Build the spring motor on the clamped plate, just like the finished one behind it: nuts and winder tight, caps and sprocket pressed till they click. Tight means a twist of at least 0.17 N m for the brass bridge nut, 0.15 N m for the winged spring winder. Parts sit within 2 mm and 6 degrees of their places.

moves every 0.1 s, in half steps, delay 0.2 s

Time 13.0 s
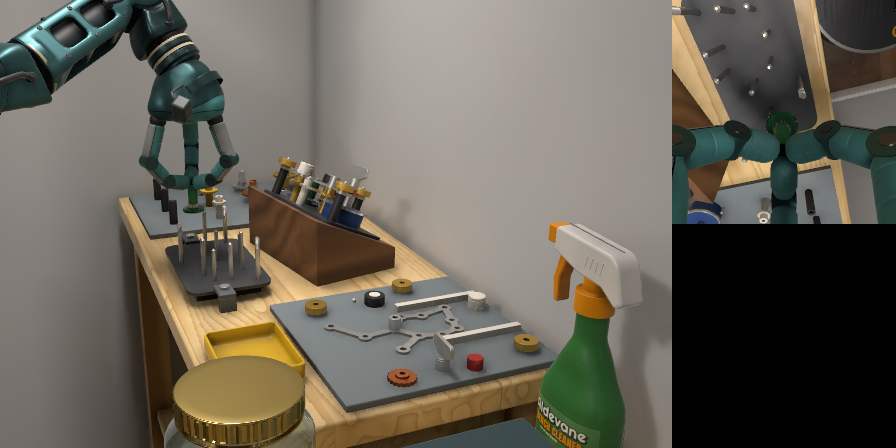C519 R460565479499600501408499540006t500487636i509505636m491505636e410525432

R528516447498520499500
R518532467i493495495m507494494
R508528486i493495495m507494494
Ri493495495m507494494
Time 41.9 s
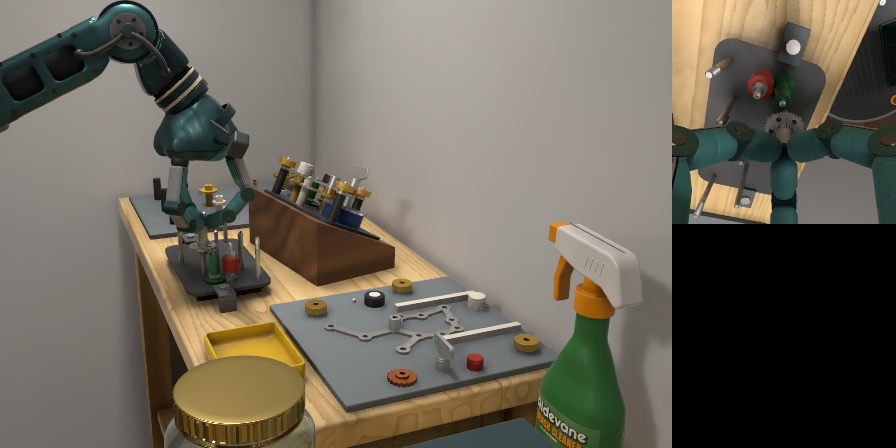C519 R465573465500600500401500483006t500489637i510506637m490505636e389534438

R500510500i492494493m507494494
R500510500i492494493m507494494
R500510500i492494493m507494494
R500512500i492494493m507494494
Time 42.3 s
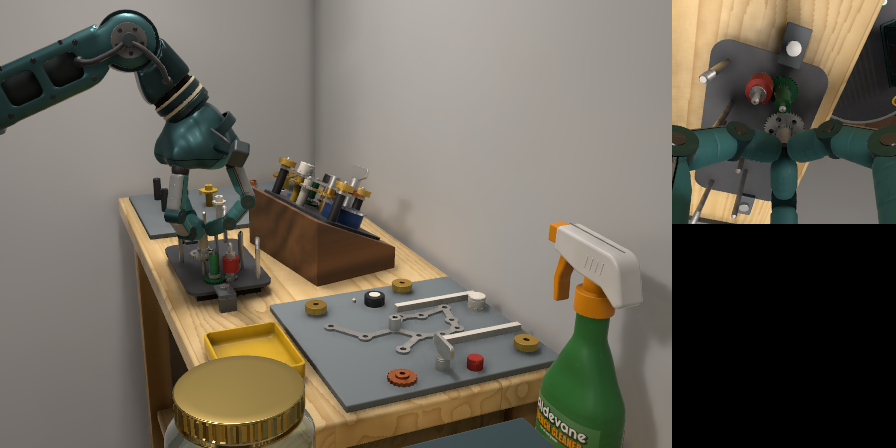C519 R465575465500600500401500483006t500489637i510506637m490505636e388534438

R500512500i492494493m507494494
R500510500i492494493m507494494
R500510500i492494493m507494494
R500512500i492494493m507494494
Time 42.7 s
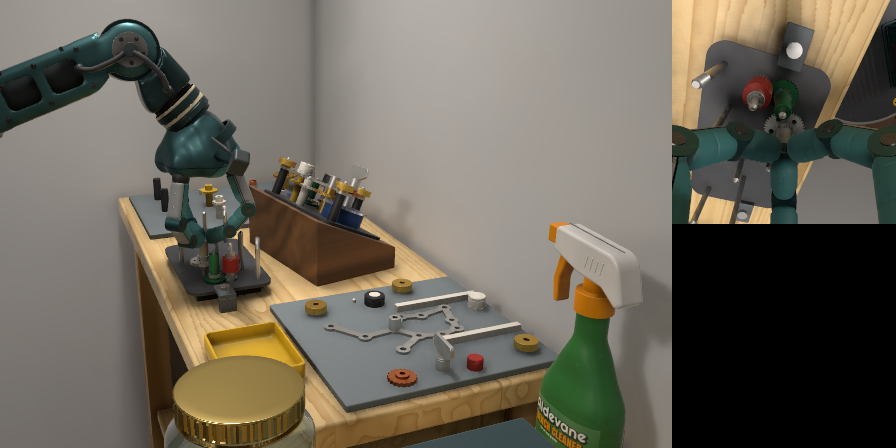C519 R465578465500600500401500483006t500489637i510506637m490505636e388534438

R500512500i492494493m507494494
Ri492494493m507494494
Ri492494493m507494494
Ri492494493m507494494
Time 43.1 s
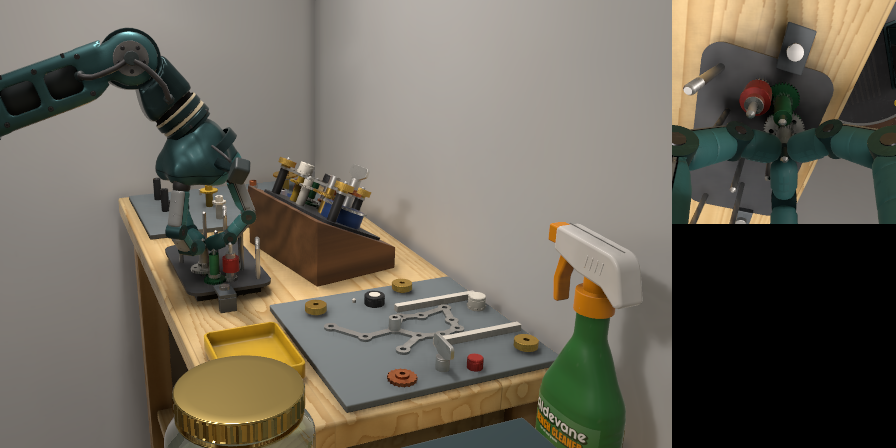C519 R465580465500600500401500483006t500489637i510506637m490505636e387534437

Ri492494493m507494494
Rt500505496i494495495m505495496
Rt500502499i498498499m502498499
Rt500499500i501500500m499500500
Rt500498500i501501500m499501500
Rt500497500i502501500m498501500
Rt500497500i503502500m497502500
Rt500497500m496502500
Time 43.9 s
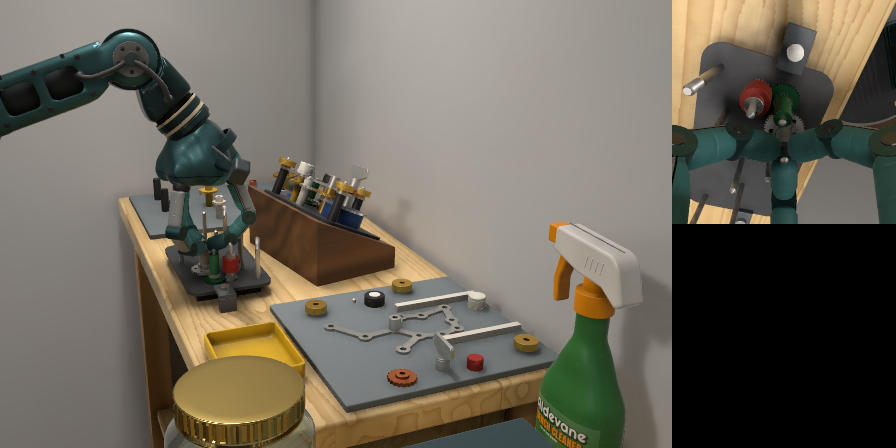C519 R465580465500600500401500483008t500487637i511506637m490506636e387534437

hold
hold
hold
R500496500
R498478503
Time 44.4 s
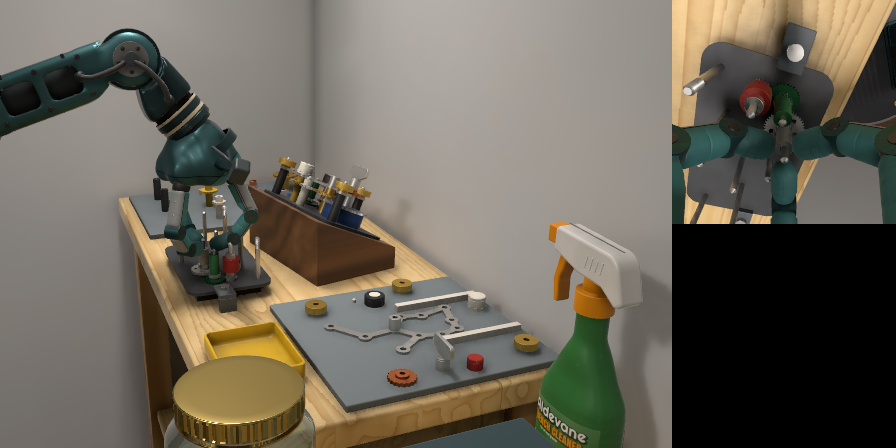C519 R465580465500600500401500483015t500484637i513508637m486508636e387534437

R498456511t500498500i502501500m498501500
R496446537t500496500i504502500m497502500
R492452566
R487470590
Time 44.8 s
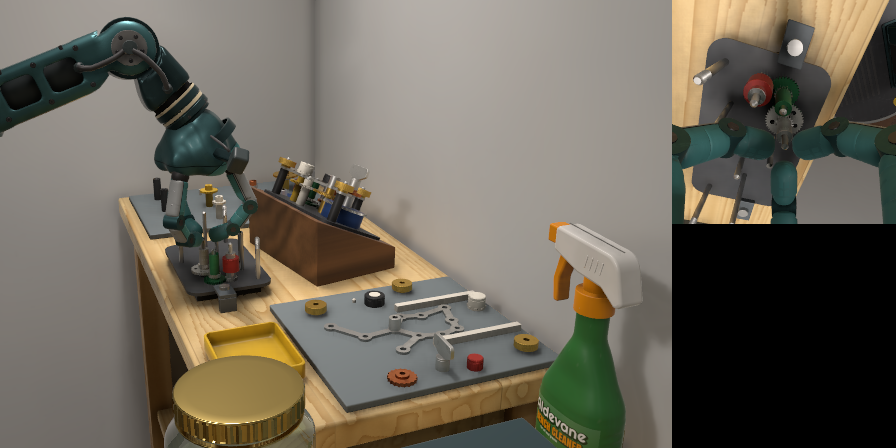C519 R464576466500600500401500483016t500484637i514508637m486508636e388534438

R485488604
R487498609501502503500
R489498609
R492498608500502500500
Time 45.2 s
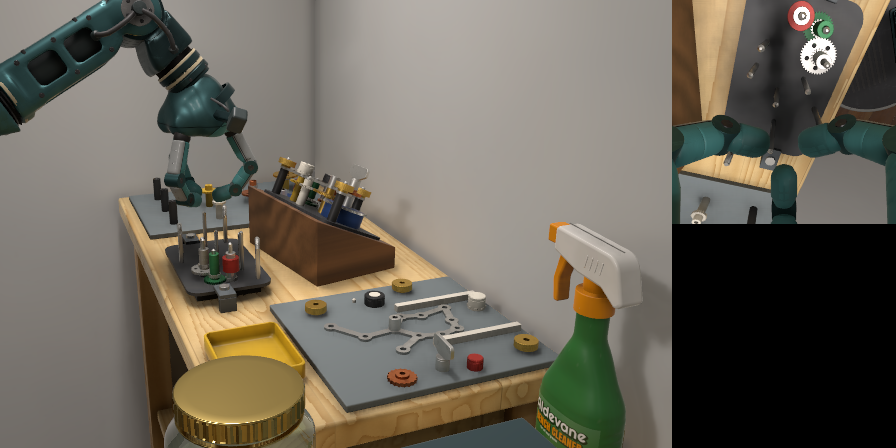C519 R462569483500600500401500483023t500480637i517510637m483510636e397535441

R497498608
R503498610
R508498608502502501500
R515498608
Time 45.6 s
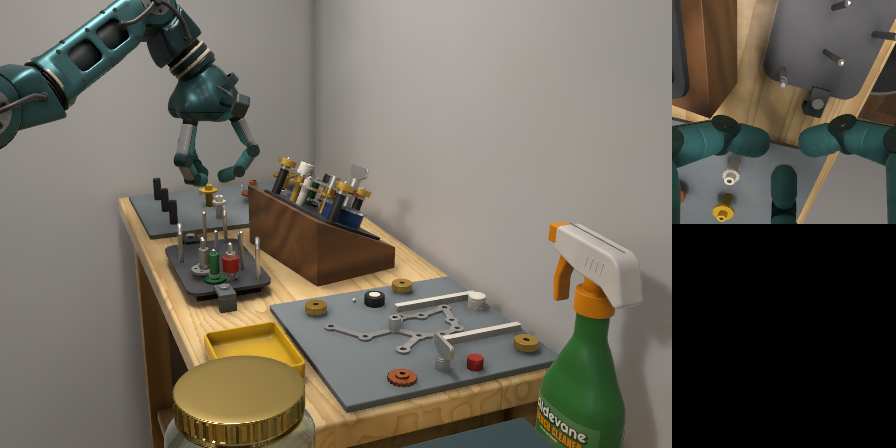C519 R461569505500600499401500484023t500480637i517510637m483510636e407534453

R519498606
R525498605
R526500603
R525506600501502498500
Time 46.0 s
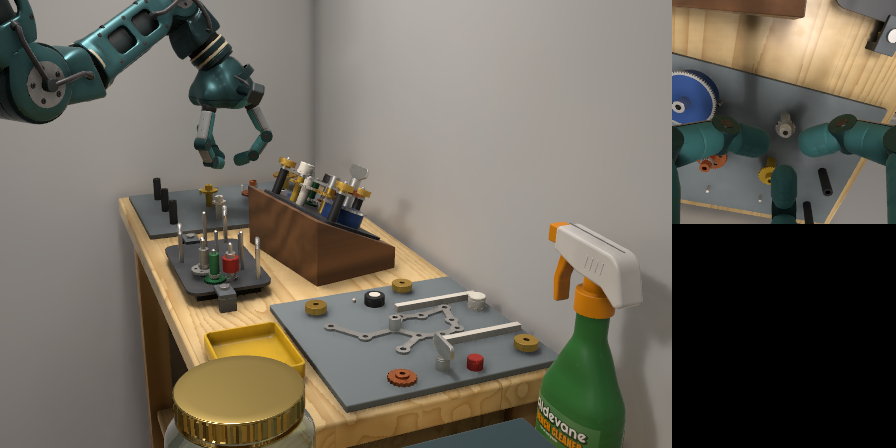C519 R464569528500600499401499485023t500480637i517510637m483510636e415529470

R523516592
R516530562
R507538528502500501500
R501530506
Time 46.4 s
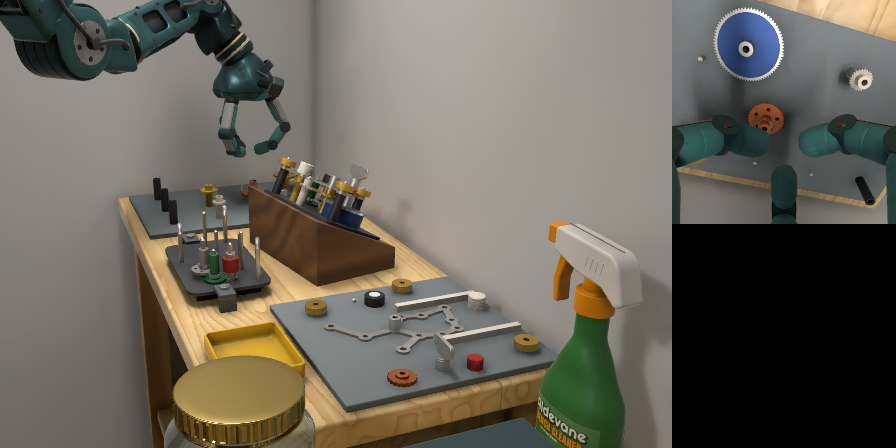C519 R469570548500600499401500486023t500480637i517510637m483510636e422518488

hold
hold
hold
R500518500t500502500i498499500m502499500
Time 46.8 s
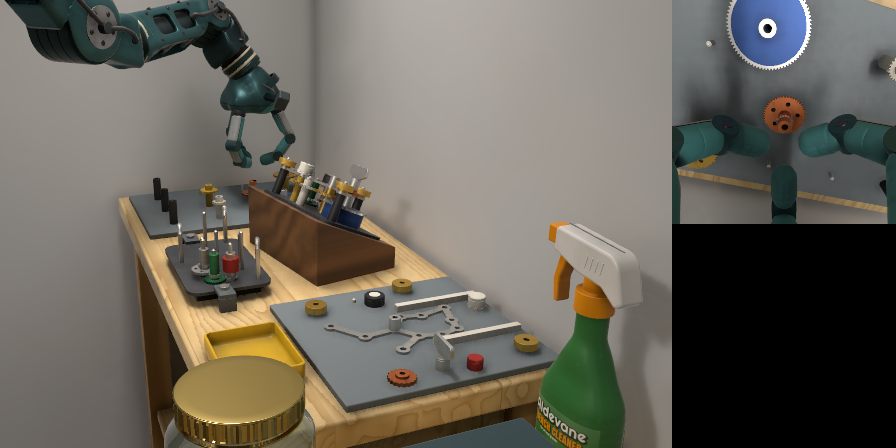C519 R470575552499600500401499486023t500480637i517510637m483510636e423515491

R501534498501500498500t500503498i497498498m503498498
R499540497t500502500i498499500m502499500
R498534499t500502499i497498498m502499499
R498520499t500499501i500500501m499500501
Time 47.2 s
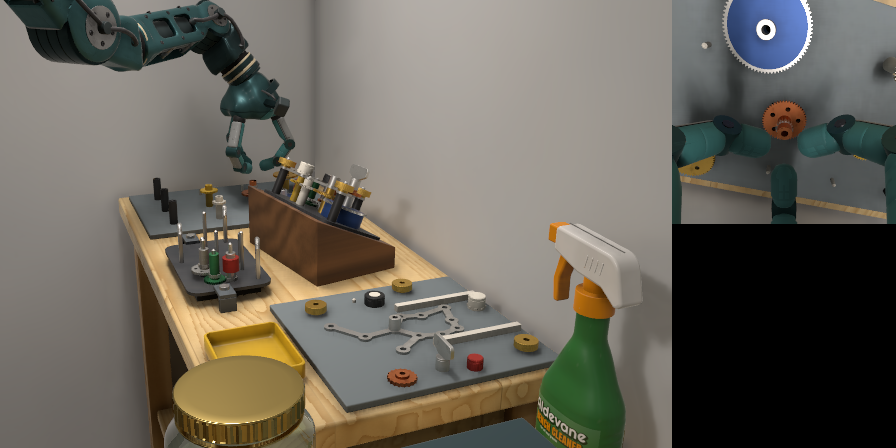C519 R470579552500600500401500486020t500482636i516509637m484509636e423516491

R500508500t500500501
hold
Rt500502500i498499500m502499500
Rt500505500i496497500m504498500
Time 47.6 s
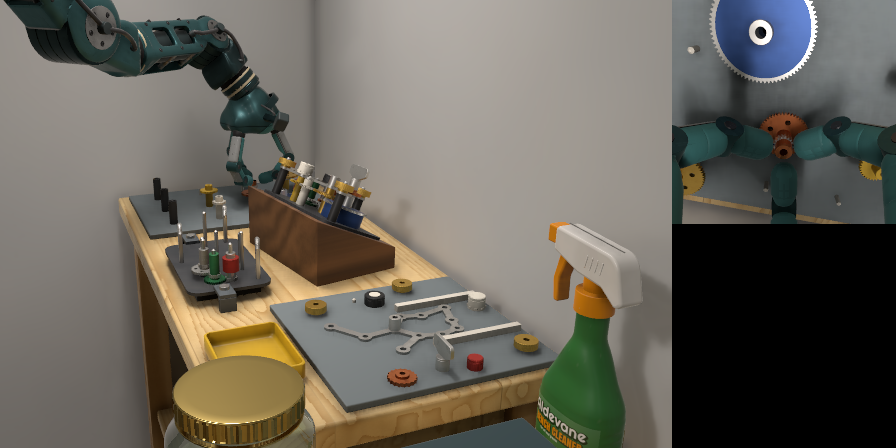C519 R470583552500600500401500486018t500482636i515508636m485509636e423516491

Rt500505500
Rt500505500i496497500m504498500
Rt500505500i495497500m504498500
Rt500505500m504498500
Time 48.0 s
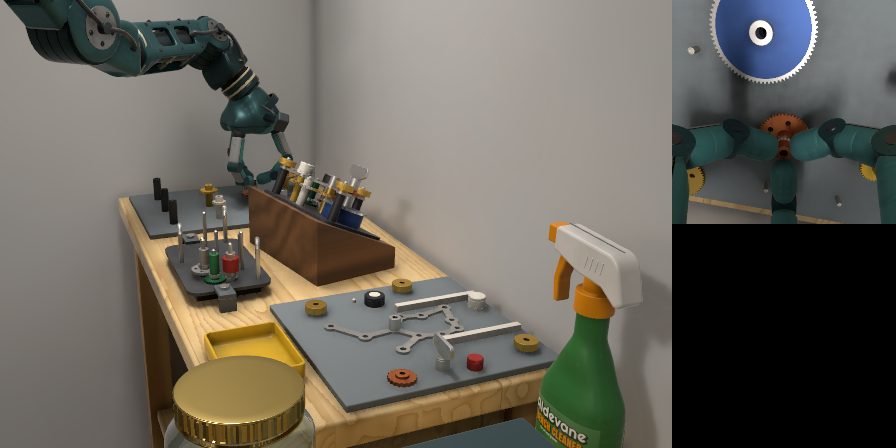C519 R470583552500600500401500486010t500487637i511507637m488507636e423516491

Rt500501498i498499498m502499498
Rt500502497i495497496m505497496
Ri495497495
Ri496498497
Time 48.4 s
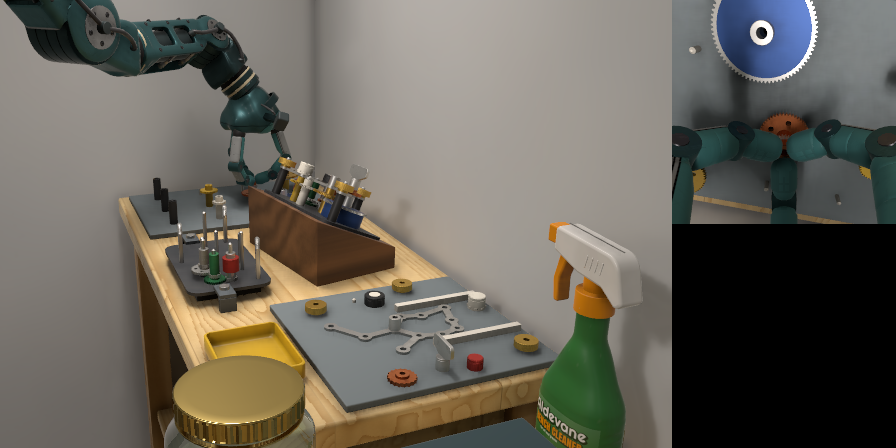C519 R470583552500600500401500486006t500489637i510506637m489506637e423516491

Rt500503498i496498496
Ri495497496m506497496
Rt500504497i494497495m506496495
R500498500i494497496
R500480496i494496495m507496495
R499458486t500503498i494497496m506496496
R496450453
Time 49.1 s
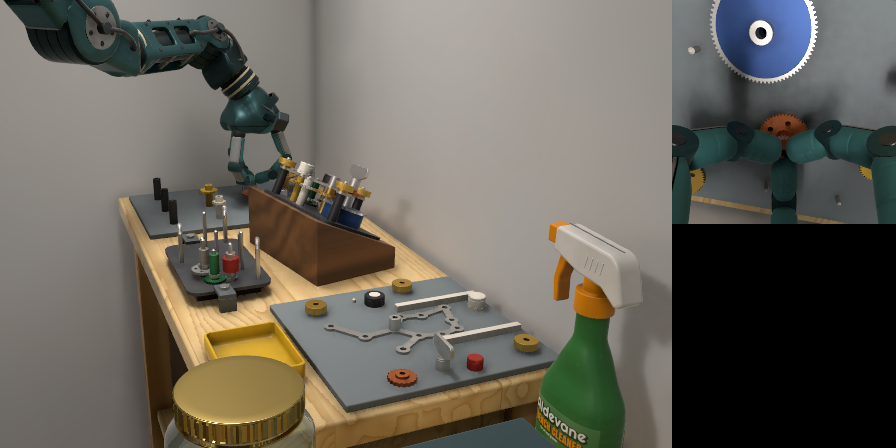C519 R470583552500600500401500486006t500489636i510506636m489506636e423516491

R493454420
R493458401t500504497m507496494
R493460397t500505497i493496495m508495494
R493466397t500505496i492496494m509495493
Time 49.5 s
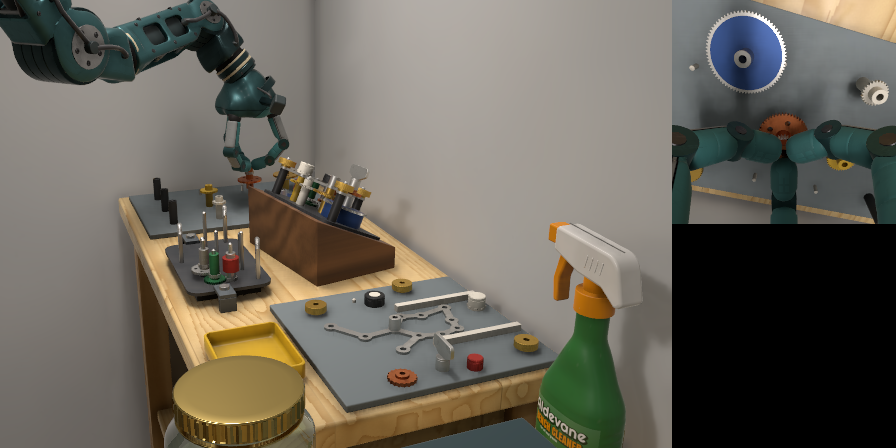C519 R469574543501600501401501486006t500489636i510506636m489506636e420522482

R493470397
R494474395
R493480393
R493488393
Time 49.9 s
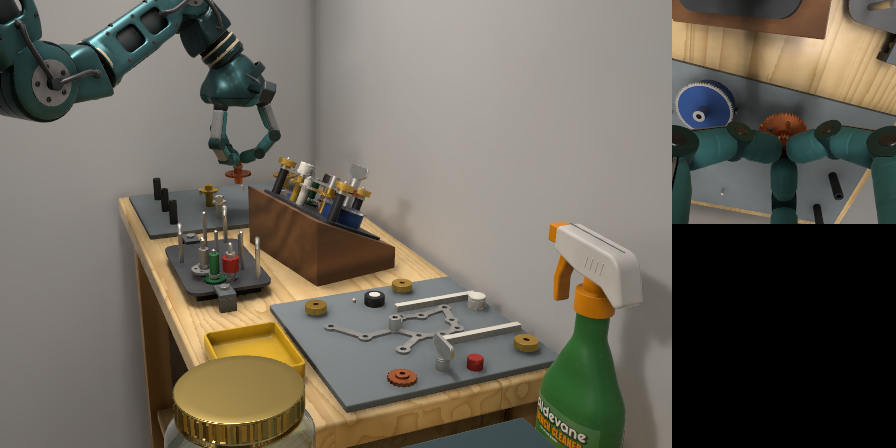C519 R468567522501600501401501486006t500489636i510506636m489506636e415530467

R492496394
R492504392
R493508393
R492510394
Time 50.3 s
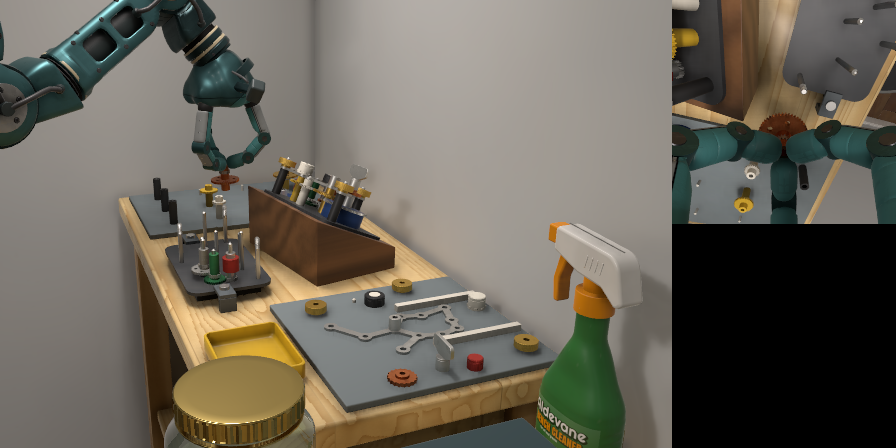C519 R466564500500600501401501486006t500489636i510506636m489506636e408534452

R493512401
R493514423t500504497i493496495m508495494
R497516449t500503498i494497496m506496495
R499512476
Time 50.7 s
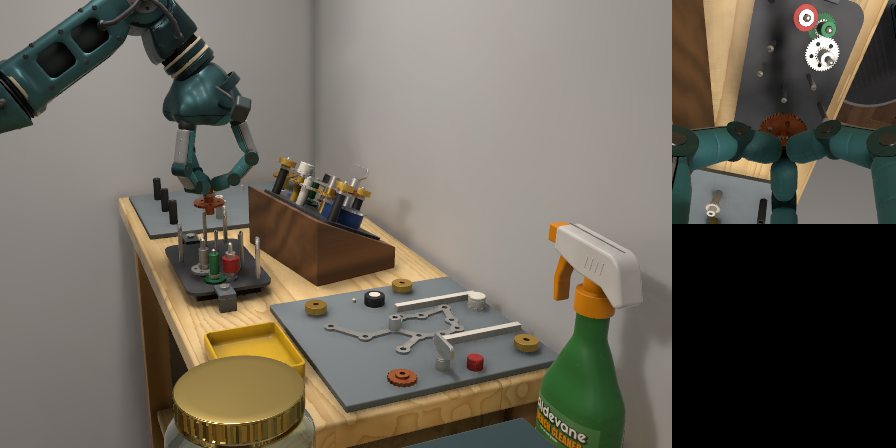C519 R464566478500600501401500486006t500489636i510506636m489506636e397535441

hold
hold
hold
R500502500
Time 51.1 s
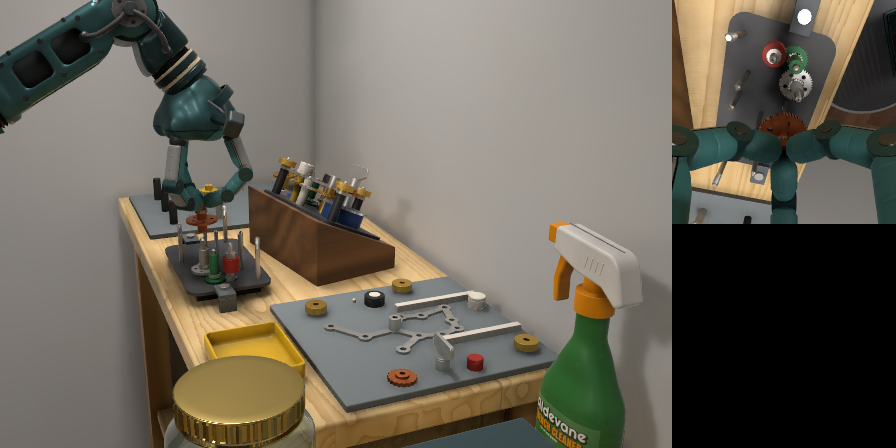C519 R463568471500600501401500486006t500489636i510506636m489506636e392535439

R498506499
R498510499497500501500
R498510499
R500510500500500500500
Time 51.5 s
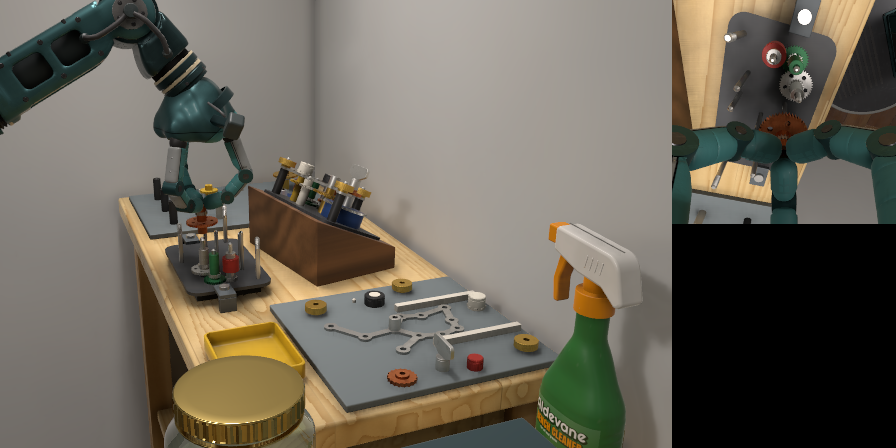C519 R463569471500600500401500486006t500489636i510506636m489506636e392535438

R500512500
R500512500
R500510500
R502510501
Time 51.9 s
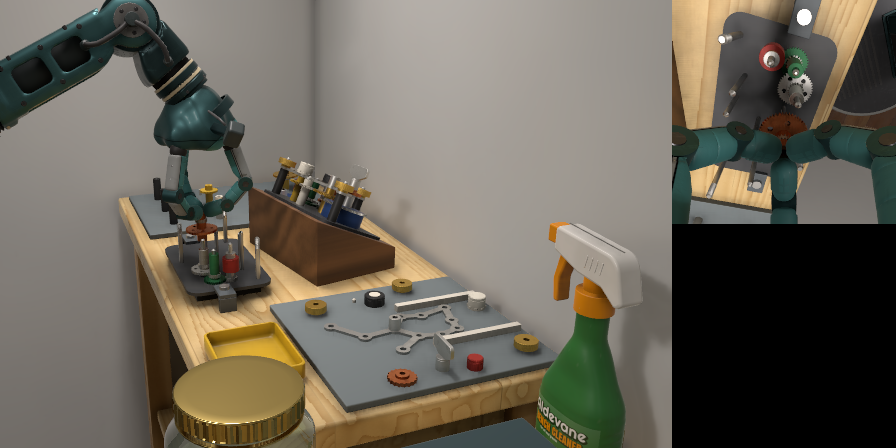C519 R463572471500600500401500486006t500489636i510506636m489506636e391534438

R502510501
R500510500
R500510500
R500510500
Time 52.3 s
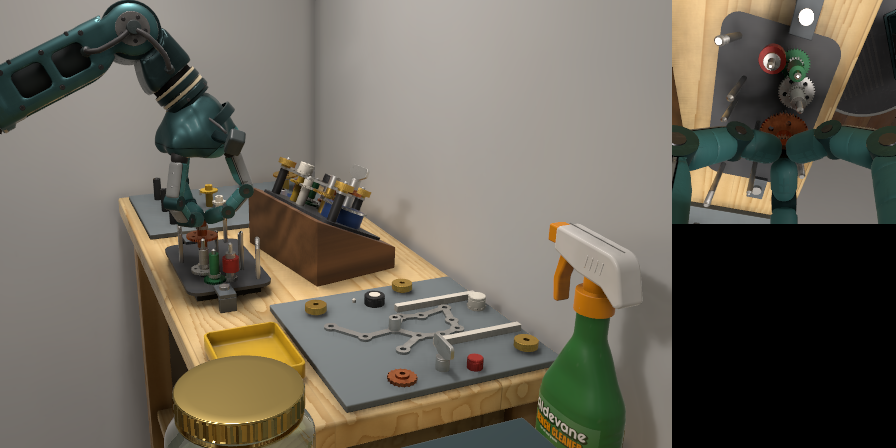C519 R463574471500600500401500486006t500489636i510506636m489506636e391534438

R500512500
R500512500
R500510500
R500510500
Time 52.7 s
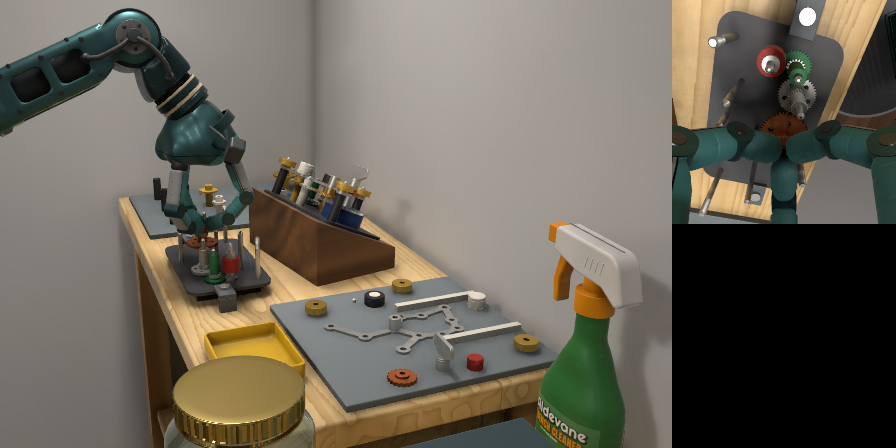C519 R463576471500600500401500486006t500489636i510506636m489506636e390534437

R500512500
R500512500
R500510500
R500510500i495497496m507496494
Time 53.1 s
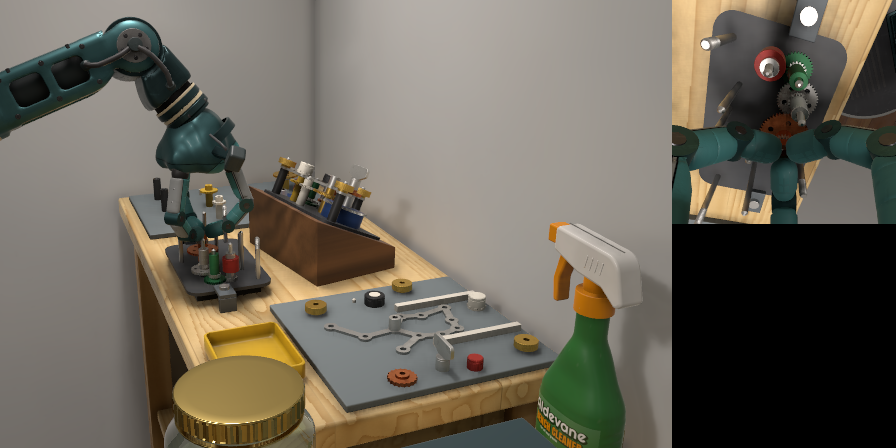C519 R463578471500600500401500486006t500489636i510506636m489506636e390534437

R500510500
R500508500
hold
hold
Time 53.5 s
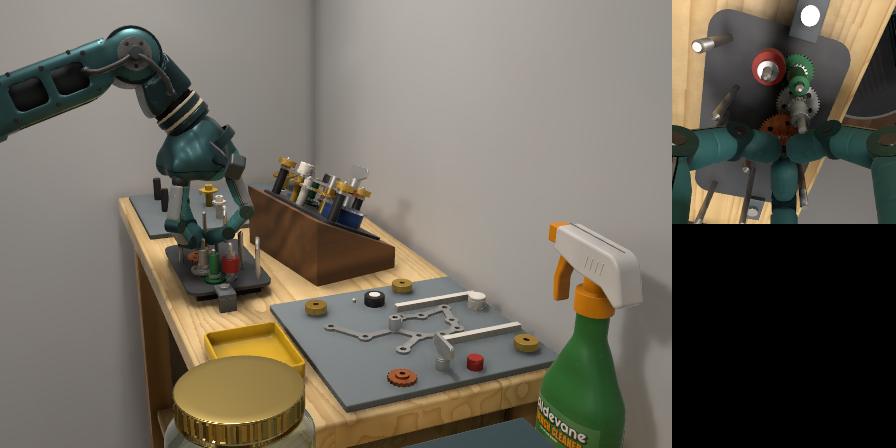C519 R463581471500600500401500486006t500489636i510506636m489506636e389534437

R500502500t500502499i497499498m504498497
Rt500501500i499500500m501500500
Rt500499500i501500500m499500500
Rt500498500i502501500m498501500
Rt500497500i503502500m497502500
Rt500496500i503502500
hold
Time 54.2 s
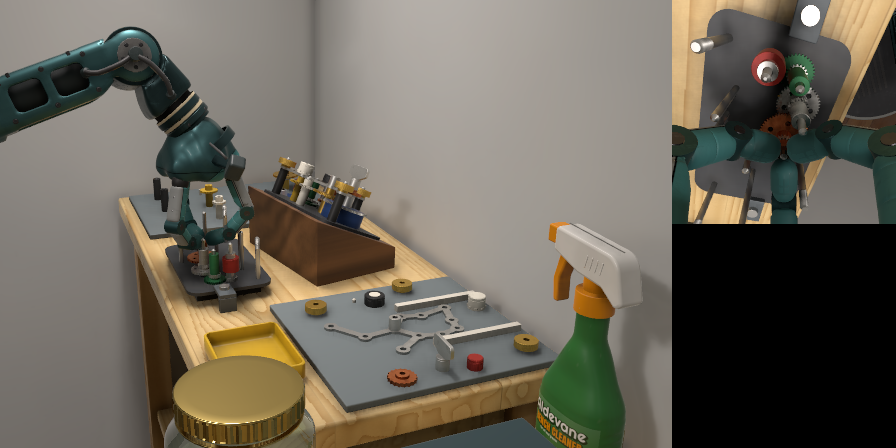C519 R463581471500600500401500486009t500488636i511506636m489507636e389534437

Ri502501500
R499488502
R500466504
R497448524t500496500i504502500m497502500
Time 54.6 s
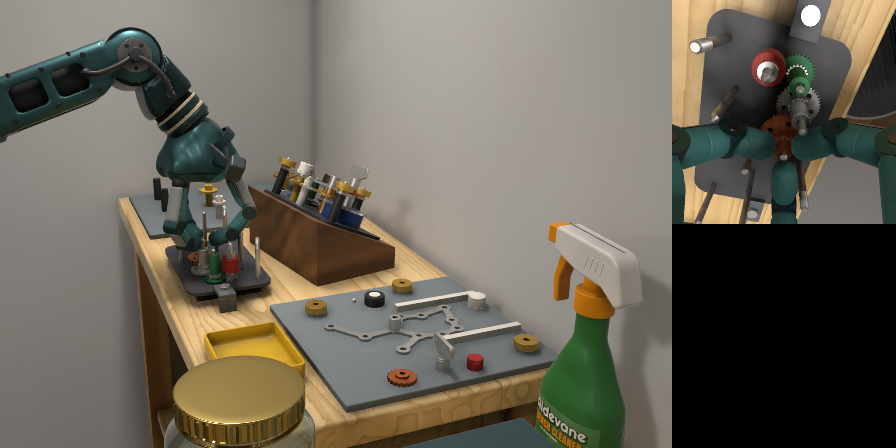C519 R463581471500600500401500486015t500484636i513508636m486508636e389534437

R492446551
R487460579
R485480597
R486494607
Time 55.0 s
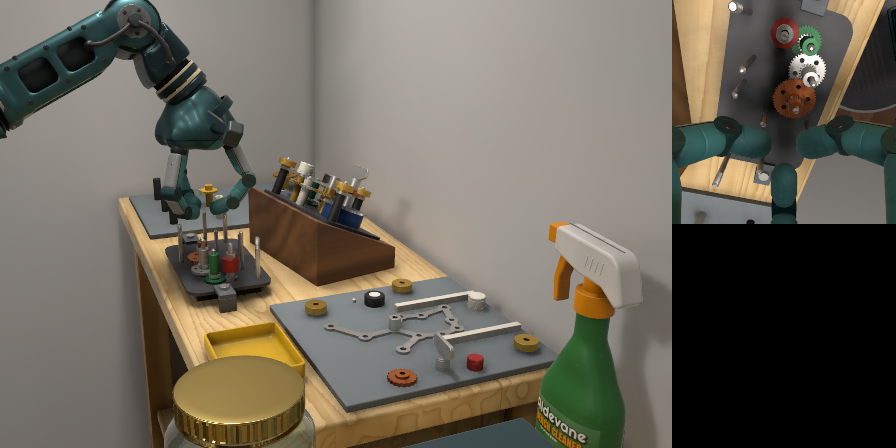C519 R462571478501600500401501486021t500481636i516509636m484509636e393535438

R489498609
R500498606
R515498605
R531496602
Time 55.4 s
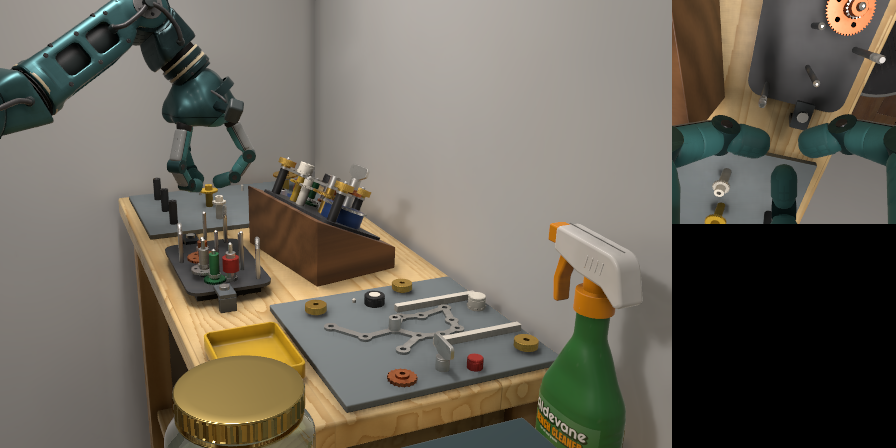C519 R460569500500600499401500486023t500480636i517510636m483510636e403535447

R546496597
R558498590
R567498586
R569502578
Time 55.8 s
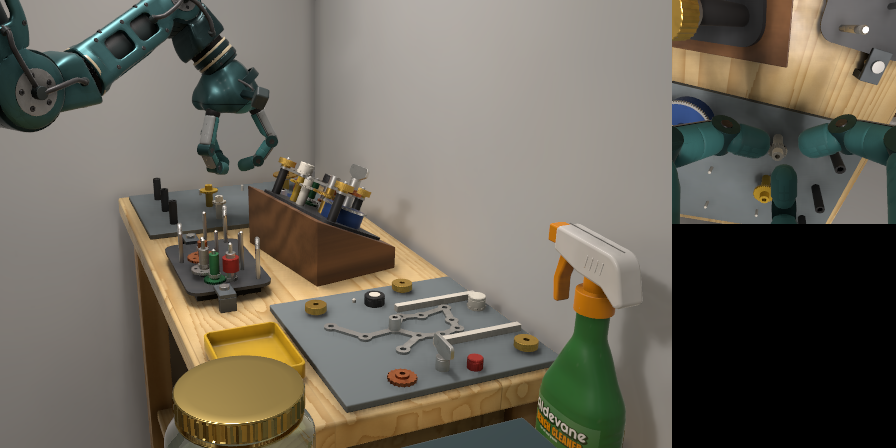C519 R467569520500600499401500486023t500480636i517510636m483510636e413531464

R568510573
R554522557
R531534533
R512534512
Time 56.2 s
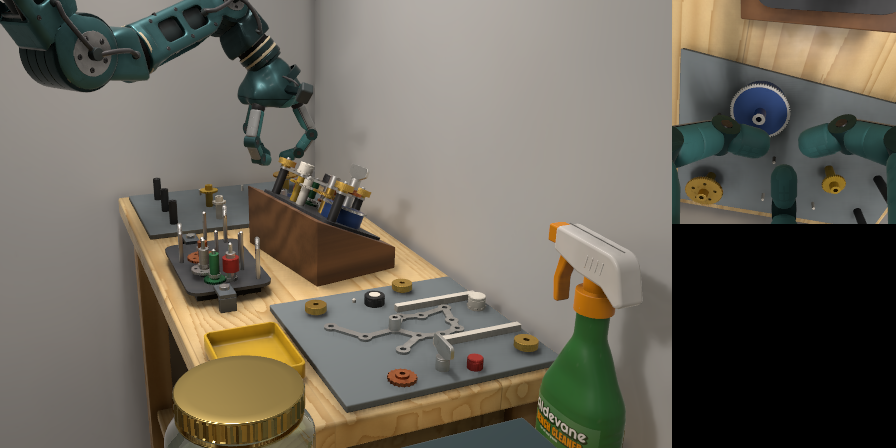C519 R481570536500600499401500486023t500480636i517510636m483510636e425522479

R503520502
hold
hold
R499518497t500502500i498499500m501499500
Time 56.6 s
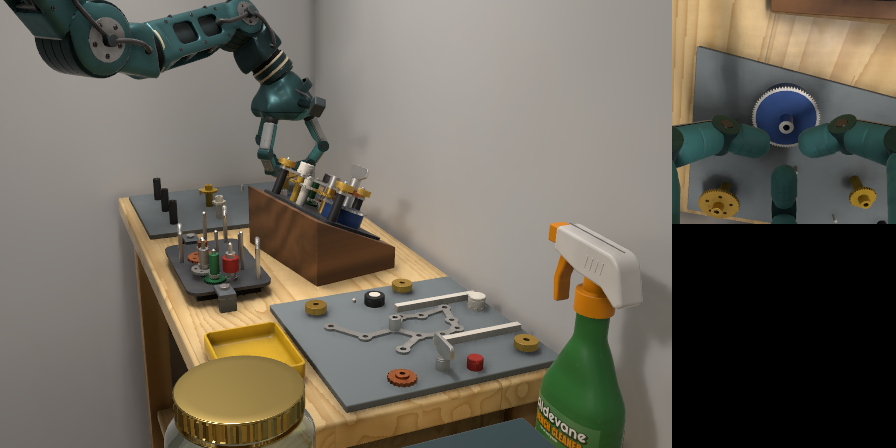C519 R484575539500600500401500486023t500480636i517510636m483510636e428518483

R498534496i498499499m502499499
R498540496i499499500m501499500
R499532497t500501499i498499499m502499499
R498520499t500504498i495497497m505497497
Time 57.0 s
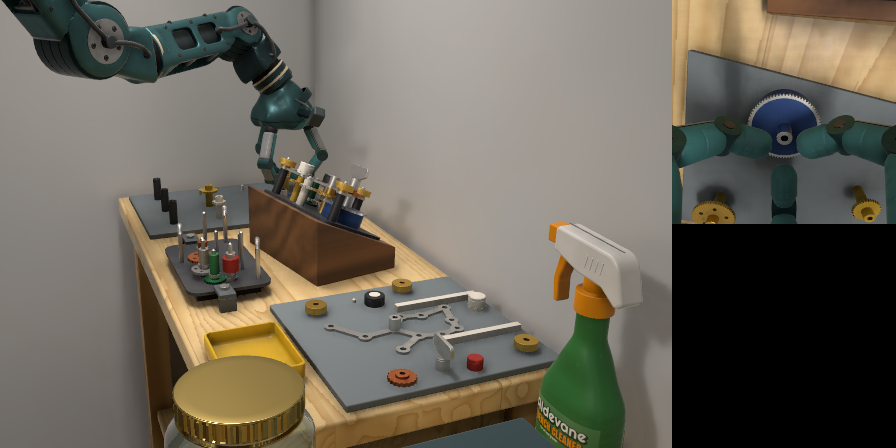C519 R484580539500600499401500486020t500482636i516509636m484509636e428519483

Rt500501500i499500500m501500500
R500500500t500499501i501500501m499501501
Rt500500501i500500502m500500502
Rt500504501i497498501m503498501
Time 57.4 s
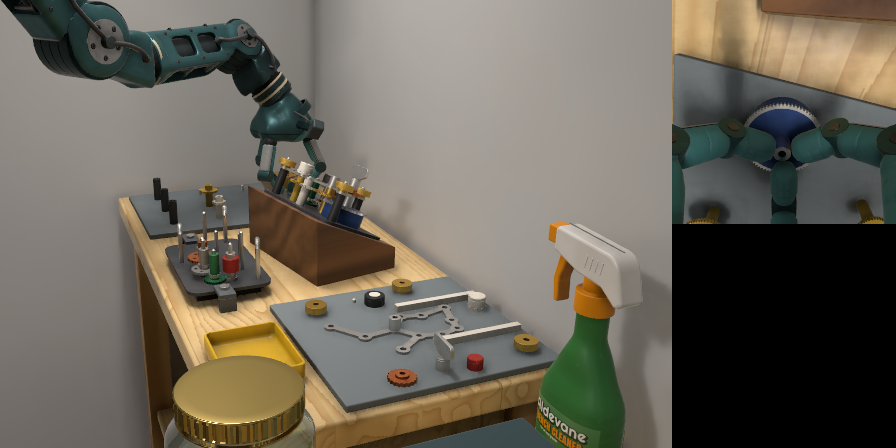C519 R484583539500600500401500486015t500484635i514508635m486508635e428519483

hold
Rt500504500i496498500m504498500
Rt500505500i496498500m504498500
Ri496498500m499500500
Rt500499500i498499500
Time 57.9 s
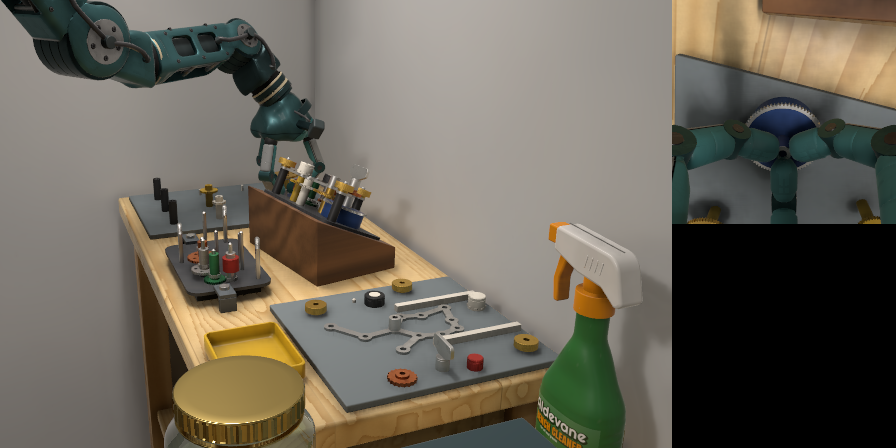C519 R484583539500600500401500486009t500487636i511506636m489507636e428519483

Rt500501498i497498498m504498497
Rt500502497i496498496m506497496
Rm506497497
Rt500503498i496498497
Rt500504498i495497497m507496496
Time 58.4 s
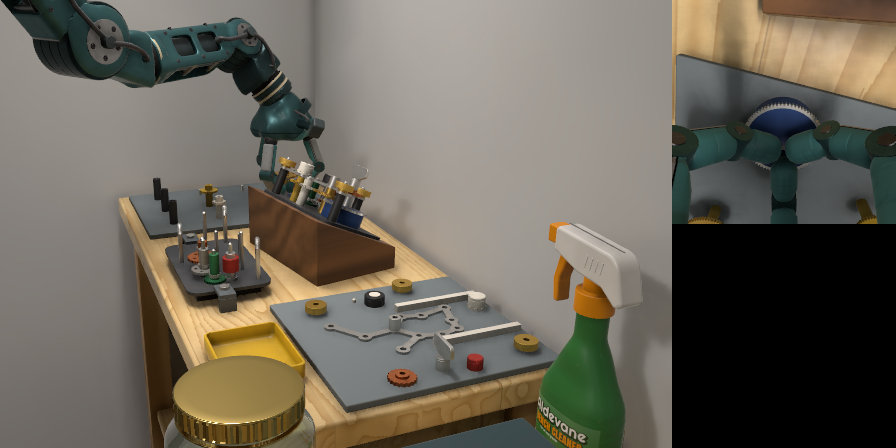C519 R484583539500600500401500486006t500489636i509505636m489506636e428519483

Ri495497496
R500498500t500505497i494497496m508495495
R500480500i493496495m509495494
R497456498t500506496i493496494
R488434485i492495494m510494493
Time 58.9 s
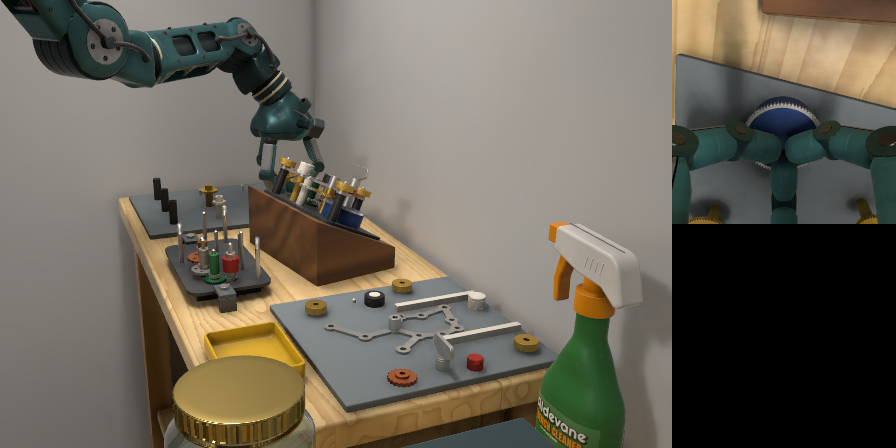C519 R484583538500600500401500486006t500489636i509505636m489506637e428519483

R475428468502498501500
R458442446500494500500
R445462429500488500500
R440476418499488502500
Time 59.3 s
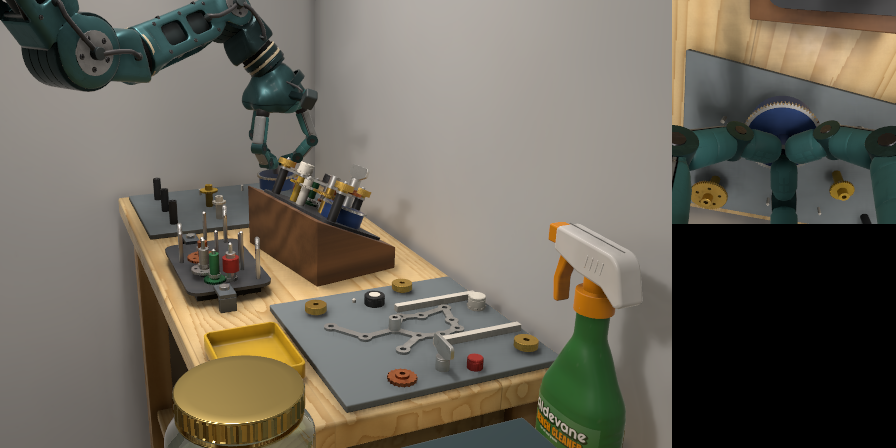C519 R480570534500600501401500485006t500489636i509505636m489506637e425522479

R445478414499488502500
R453480408500490500500
R463482404500490500500
R474482402499490502500
